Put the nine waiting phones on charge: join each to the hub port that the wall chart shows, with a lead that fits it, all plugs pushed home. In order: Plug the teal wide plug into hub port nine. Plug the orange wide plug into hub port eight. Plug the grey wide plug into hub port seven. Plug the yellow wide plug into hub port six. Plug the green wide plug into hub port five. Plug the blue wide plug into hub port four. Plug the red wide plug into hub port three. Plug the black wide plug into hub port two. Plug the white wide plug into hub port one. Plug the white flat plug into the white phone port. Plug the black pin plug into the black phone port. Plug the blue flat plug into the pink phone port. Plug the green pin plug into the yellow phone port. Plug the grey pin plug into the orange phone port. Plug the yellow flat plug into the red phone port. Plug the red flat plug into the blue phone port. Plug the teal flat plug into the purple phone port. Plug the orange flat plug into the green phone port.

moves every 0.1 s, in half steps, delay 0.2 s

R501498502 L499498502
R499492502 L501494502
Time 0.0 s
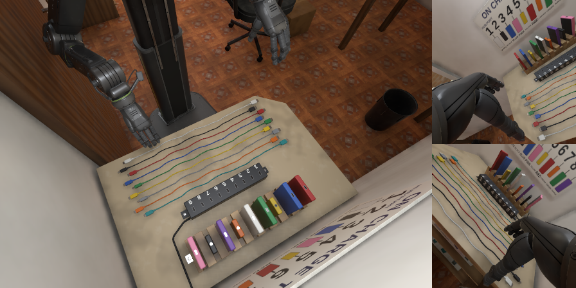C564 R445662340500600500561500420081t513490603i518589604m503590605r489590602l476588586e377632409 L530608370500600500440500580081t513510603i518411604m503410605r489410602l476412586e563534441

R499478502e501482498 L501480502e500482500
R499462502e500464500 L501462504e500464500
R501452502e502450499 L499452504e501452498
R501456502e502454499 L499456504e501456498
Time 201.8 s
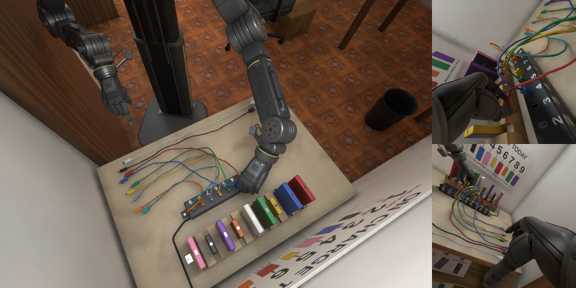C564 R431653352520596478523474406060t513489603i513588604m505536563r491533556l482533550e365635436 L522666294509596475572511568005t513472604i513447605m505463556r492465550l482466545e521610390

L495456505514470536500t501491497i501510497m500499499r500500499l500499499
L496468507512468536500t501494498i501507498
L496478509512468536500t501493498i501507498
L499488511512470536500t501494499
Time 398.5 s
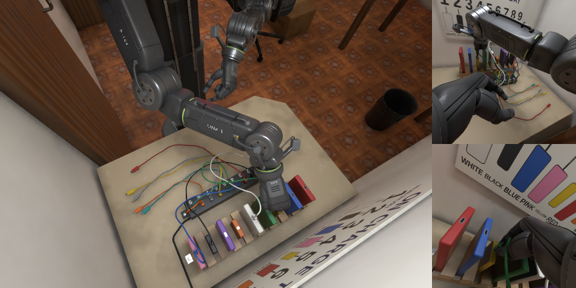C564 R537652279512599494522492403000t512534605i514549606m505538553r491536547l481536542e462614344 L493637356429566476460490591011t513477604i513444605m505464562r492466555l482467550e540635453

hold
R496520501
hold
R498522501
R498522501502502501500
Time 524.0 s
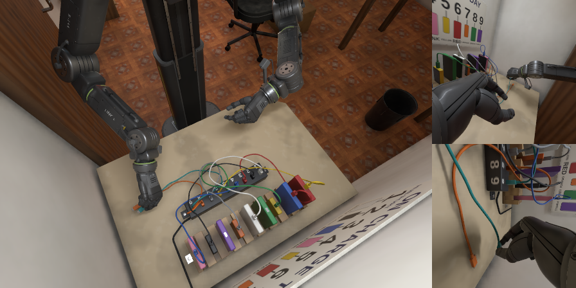C564 R444674284448570452569501428000t513532604i514552605m505538552r492536547l482535543e401623374 L508646346416553513522511597012t513477604i513444606m505463562r492466555l482467550e562627437

Rt502513494i502486495e574542556
Rt502515493i503484494e557530540
Rt502517493i503482494
Rt502515494i502484494
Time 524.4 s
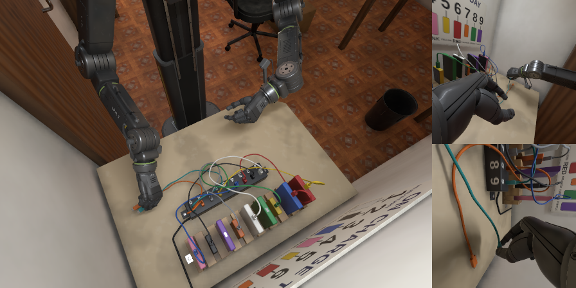C564 R444674284449571452569501428000t513533604i513552605m505538552r492536547l482535543e411630384 L508646346416553513522511597012t513477604i513444606m505463562r492466555l482467550e561627437

Rt501508497i501490497r499501499
hold
Rt501509497
Ri501491497
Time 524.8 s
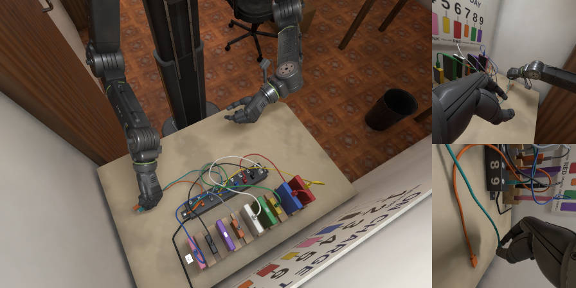C564 R444674284448571452569501428000t512533604i513552605m505538552r492536547l482535543e415632386 L508646346416553513522511597012t513477604i513444606m505463562r492466555l482467550e562627437

R499482504503498497500
R498458507509494493500
R496426516515490487500
R497402528522486481500t502511497i502490497
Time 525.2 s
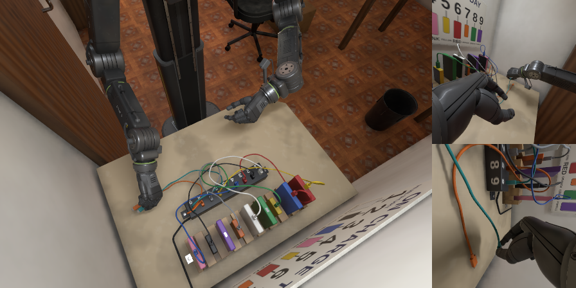C564 R444673284449571452569501428000t512532604i513552605m505538552r491536547l482535543e414632386 L508646346416553513522511597012t513477604i513444606m505463562r492466555l482467550e562627437

R501394549529482477500t502513496i502487496
R505398571533480476500t502515495i502485495
R512420596535480476500t502516493i503483494
R516444616533480476500t502518492i503481492e444466536
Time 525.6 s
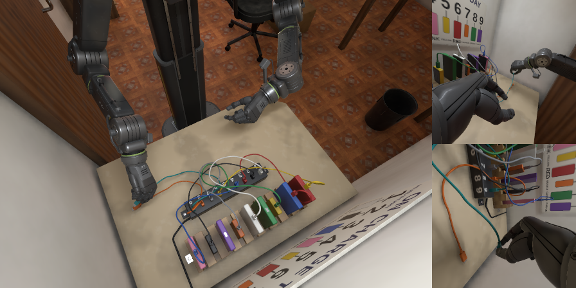C564 R444660288459580457574502433000t513532604i513552605m505538552r491536547l482535543e403626383 L508646346416553513522511597012t513477604i513444606m505463562r492466555l482467550e561627437

R521468627533482476500t503520491i504479491e457474556
R526484632533482476500
R533494626533482476500
R541500617534480474500
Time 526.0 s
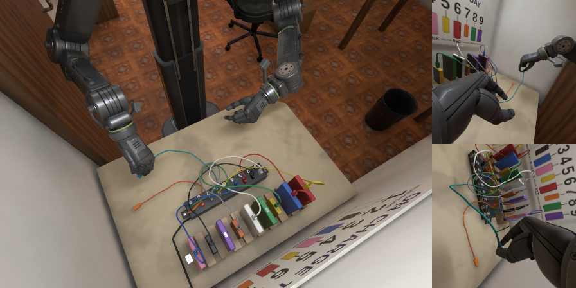C564 R447649306475592469582502443000t513533604i513552605m505538552r491536547l482535543e392620388 L508646346416553513522511597012t513477604i513444606m505463562r492466555l482467550e561627437

R547500601536480471500
R551498587536480471500
R554498574536480471500
R558496565534478472500
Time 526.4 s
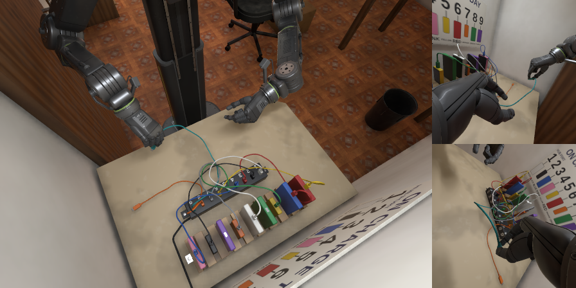C564 R454649326492598485588500452000t513533604i513552605m505538552r491536547l482535543e388616397 L508646347416553513522511597012t513477604i513444606m505463562r492466555l482467550e561627437

R560496558534478472500e510510483
R562496551533478470500e517516479
R564496544533478470500e524520475
R565496538533478470500e527522470
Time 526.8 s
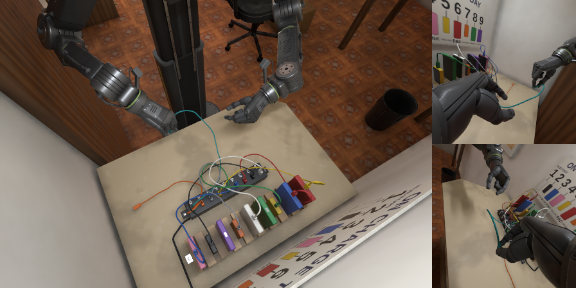C564 R465649338508600504593494463000t513533604i513552605m505538552r491536547l482535543e388616395 L508646346416553513522511597012t513477604i513444606m505463562r492466555l482467550e561627437

R566498536533478470500e533526468
R567500533533480470500e533524464
R568502529533480470500e530518452
R571506524534480472500e538520450
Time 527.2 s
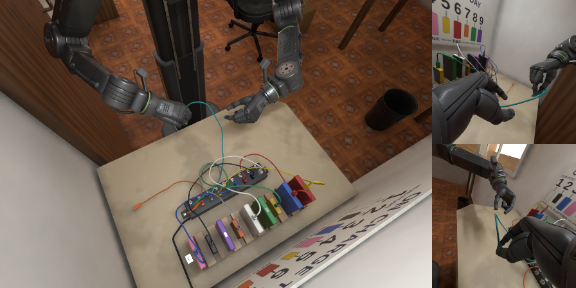C564 R476648345523594524595484473000t513533604i513552605m505538552r491536547l482535543e392620391 L508646346416553513522511597012t513477604i513444606m505463562r492466555l482467550e561627437

R565514511530480475500 L489508505
R556520499523484479500 L475520509
R540518493515490486500 L461530511
R522510496508496492500 L458530512
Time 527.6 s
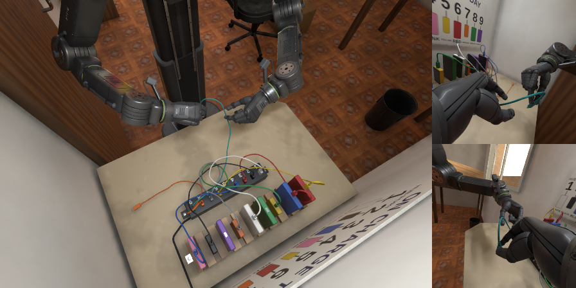C564 R488649349533583545594473481000t513533604i513552605m505538552r491536547l482535543e398623383 L508647346416553513522511597012t513477604i513444606m505463562r492466555l482467550e561628437

L465520510
Rt501516493i503482493 L481512507500500500500
Rt501510496i502488496 L493504504
R501500502t500508497i501490497
